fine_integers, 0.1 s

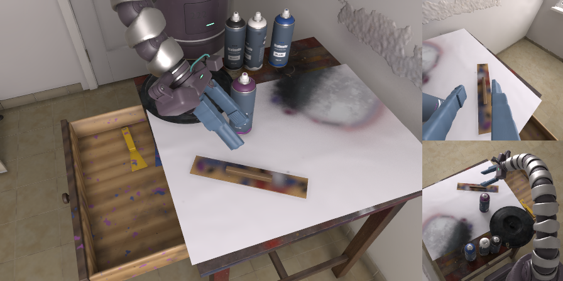R 752 -134 933, 52 47 -71, 80 -57 21, 70. Camera 1200 -352 1524, -61 22 -76, 34 94 -1
75217,-13439,93349,-24039,-13648,-11041,7037

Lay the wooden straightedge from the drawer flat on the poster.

done
